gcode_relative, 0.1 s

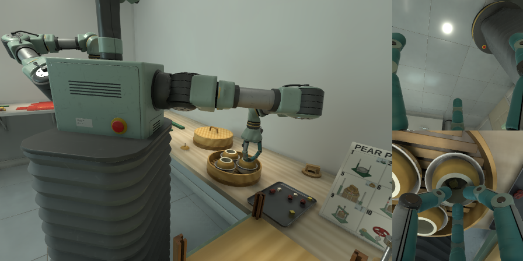R 330 -487 102, 0 0 -100, -91 -42 0, 20, tips 0 -19 147, 16 8 147, -16 9 147. L 376 298 351, 0 0 -100, 0 -100 0, 142, tips 0 82 147, 71 -41 147, -71 -41 147. Base. Camera -533 -336 490, 94 12 -30, 14 -99 5

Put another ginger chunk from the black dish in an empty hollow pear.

T1 G91 G1 X-0.5 Y-0.4 Z2.7 A0.0 B0.0 C0.0 S22.3
